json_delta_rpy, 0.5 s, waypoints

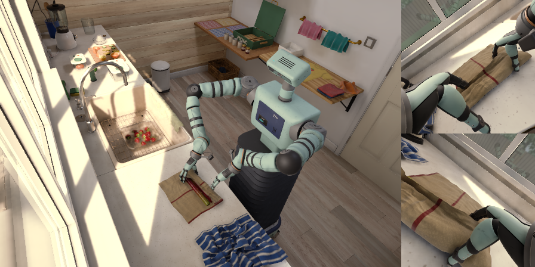R 497 -68 925, 2 21 -98, 99 11 4, 80, tips 12 -7 104, 18 85 105, 4 86 105. L 407 73 990, -5 -21 -98, -99 -11 8, 81, tips 12 11 103, 18 -85 105, 3 -89 105. Base. Camera 966 700 2063, -41 -62 -67, -86 51 6

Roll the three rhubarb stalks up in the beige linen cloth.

{"right": {"position": {"x": 0.1, "y": -0.1, "z": 0.0}, "grip": 0.99, "thumb": {"thumb_x": 0.2, "thumb_y": 0.9, "thumb_z": 0.5}, "index": {"index_x": -0.1, "index_y": -0.2, "index_z": 0.0}, "middle": {"middle_x": 0.1, "middle_y": -0.5, "middle_z": 0.0}}, "left": {"position": {"x": 3.2, "y": -2.0, "z": -42.3}, "rotation": {"roll": 1.0, "pitch": -9.6, "yaw": 0.1}, "thumb": {"thumb_x": 0.2, "thumb_y": -0.7, "thumb_z": 0.5}, "index": {"index_x": 0.1, "index_y": -3.4, "index_z": -1.7}, "middle": {"middle_x": 0.1, "middle_y": 0.1, "middle_z": -0.1}}, "base": {"forward": 0.0, "left": -0.1, "turn_left": 0.0}}
